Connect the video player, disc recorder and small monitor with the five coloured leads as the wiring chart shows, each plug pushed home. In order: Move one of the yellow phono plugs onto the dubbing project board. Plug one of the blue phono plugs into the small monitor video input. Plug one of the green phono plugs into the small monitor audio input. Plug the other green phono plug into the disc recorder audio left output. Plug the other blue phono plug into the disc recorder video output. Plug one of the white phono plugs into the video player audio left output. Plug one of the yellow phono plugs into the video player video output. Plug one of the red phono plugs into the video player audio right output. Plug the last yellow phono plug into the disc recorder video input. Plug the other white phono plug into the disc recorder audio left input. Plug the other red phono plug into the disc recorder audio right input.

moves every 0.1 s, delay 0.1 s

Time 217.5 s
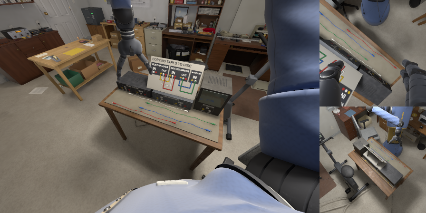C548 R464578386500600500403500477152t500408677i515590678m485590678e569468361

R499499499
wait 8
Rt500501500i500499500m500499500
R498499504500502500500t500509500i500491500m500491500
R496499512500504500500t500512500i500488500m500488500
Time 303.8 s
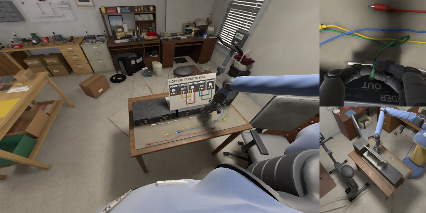C548 R603688400495599515404500471003t500488659i515512659m485513662e674550319

R496498509
R497498507
R497498506
R497498505
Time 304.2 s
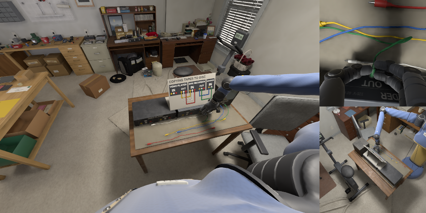C548 R603688402496599515404500471003t500488659i515512659m485513662e673550321

R498498503501500501500
R498498500
hold
hold
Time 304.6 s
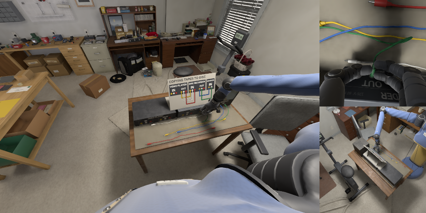C548 R603688402495599516404499471003t500487659i515512659m485513662e674550320

Ri500490494
R498498501t500511492i500494496m500488492
R498498500t500499498i500503499m500499496
Rt500490501i500509501m500507498
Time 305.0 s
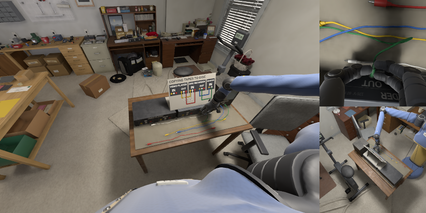C548 R603688402495599516404499471003t500487659i515512659m485513662e674550319

Rt500489500i500510502m500509499
hold
Rt500497499m500504500
Ri500501500m500501500
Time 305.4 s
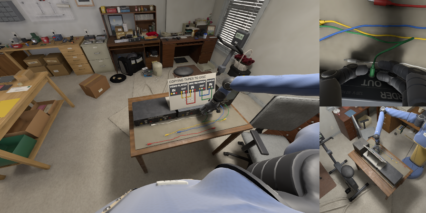C548 R603688402495599516404499471022t500477659i515521660m485521660e674550319

hold
R499497499
R499496498
R500492495500499500500
R499487491500497500500
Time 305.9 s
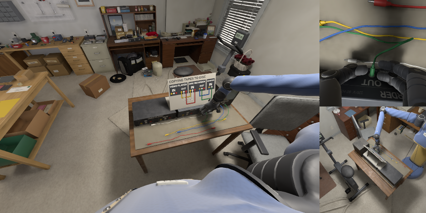C548 R603687402495599516404499471023t500477658i515522660m485522660e674550319

R496482482500492499500
R491481473499486499500
R485482465499479500500
R479485462499474500500
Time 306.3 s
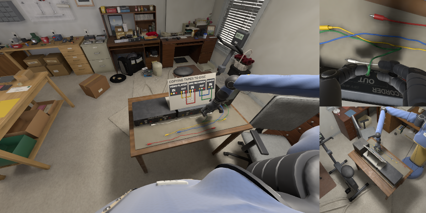C548 R601681394494599515409500459023t500477658i515522660m485522660e677549313

R469490465499473500500e501497500
R458494470499472500500
R450497474498472499500
R446500475498472499500
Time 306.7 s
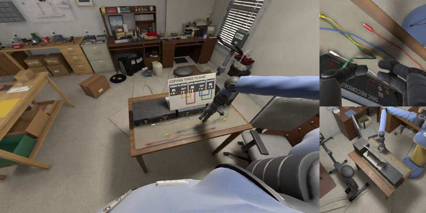C548 R588676380489599511433501426023t500477658i515522660m485522660e678548312

R444500476499472500500e476496539
R445500475499473500500e473496540
R446500476499473500500e468497543
R448503477499472500500e465500543
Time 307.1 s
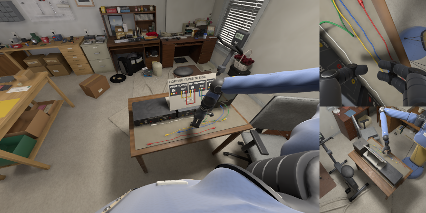C548 R564677368487599504470500405023t500477658i515522660m485522660e667547330

R454507480500473500500
R463512483500476500500
R475513488500482500500e477506522
R486509493500489500500e487504513
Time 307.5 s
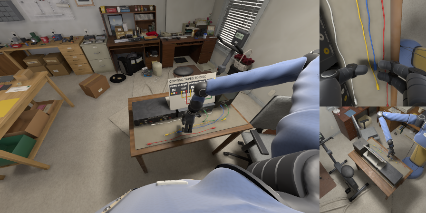C548 R544680359488599499511500401023t500477658i515522660m485522660e651547349

R494504496500495501500e498502503
Re504502498
hold
R499499499500500500500
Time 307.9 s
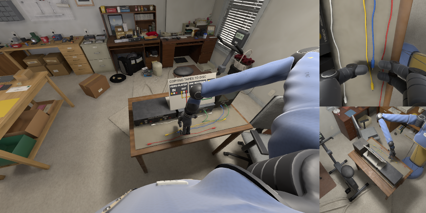C548 R540683358488599498521500402023t500477658i515522660m485522660e647548352

Rt500503500i500497500m500497500
R499504499t500503499i500497499m500497499
R500510499t500503500i500497500m500497500
R500516499t500503499i500497499m500497499
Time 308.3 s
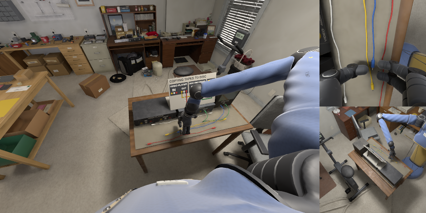C548 R540684358488599497521500402019t500479658i515520660m485520660e646548353

R500519499500500499500t500500501i500499500m500499500
R500516498t500502499i500498499m500498499
R500510497t500499501i500501501m500501501
R500504495
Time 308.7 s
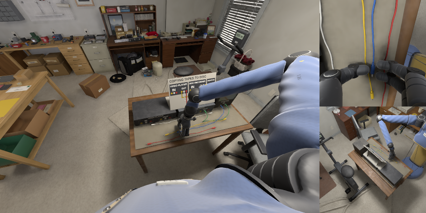C548 R540692358489599497521499402015t500481658i515518659m485518659e644553354

R501501493
R501500494
hold
R499501499
